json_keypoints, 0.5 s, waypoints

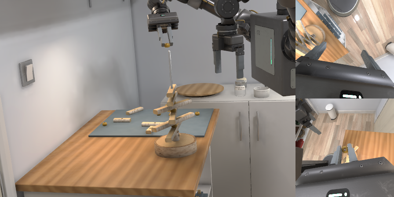R 510 58 410, -2 71 -71, 100 3 0, 20. L 341 260 322, 0 0 -100, -34 94 -1, 110. Base. Camera 703 1667 611, -6 -97 -24, -99 9 -8
{"right": {"points": [512.4, -27.5, 494.5, 490.0, 56.9, 409.7, 529.8, 58.1, 409.8]}, "left": {"points": [340.7, 260.2, 441.6, 318.8, 320.7, 321.2, 363.3, 198.6, 321.9]}, "base": [0.0, 0.0, 0.000]}

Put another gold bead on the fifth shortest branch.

{"right": {"points": [507.7, -21.1, 405.5, 495.2, 63.7, 321.0, 515.2, 64.3, 321.0]}, "left": {"points": [340.9, 259.8, 441.5, 319.0, 320.3, 321.2, 363.5, 198.2, 321.9]}, "base": [0.2, 0.0, 0.000]}
